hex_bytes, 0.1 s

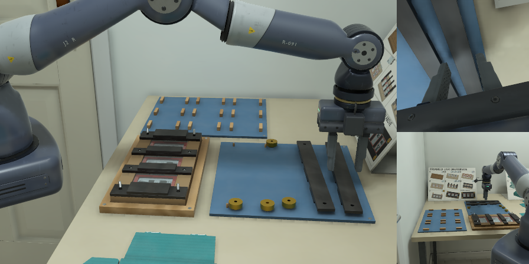R 268 439 849, -1 100 0, 99 1 -11, 40. Base. Camera 480, -1 40 92, 100 2 0

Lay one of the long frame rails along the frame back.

84B7FF835800800800A40800800800
